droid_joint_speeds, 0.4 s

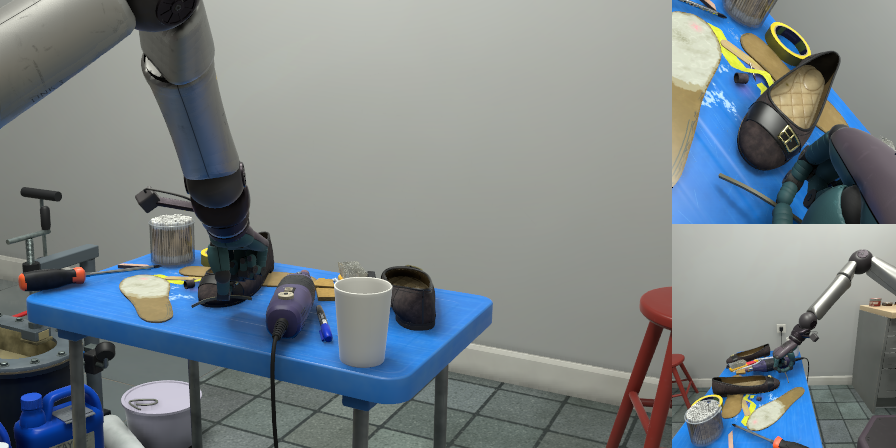R joints -6 59 41 93 -60 9 12, 487 395 26, 1 3 -100, 40 92 4, 0, tips 18 36 107, 20 48 107, 7 45 64, -10 42 58, -21 41 52. Torso joints 488. Camera 286 -804 424, 28 93 -23, 96 -29 1

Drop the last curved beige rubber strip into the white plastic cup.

[0.04, -0.03, 0.07, 0.01, 0.03, 0.06, -0.04, 1.00, 0.000, 0.000, 0.000, 0.000, 0.000, 0.000, 0.000, 0.000, 0.000, 0.000, 0.000, 0.000, 0.000, 0.000, 0.000, 0.000]
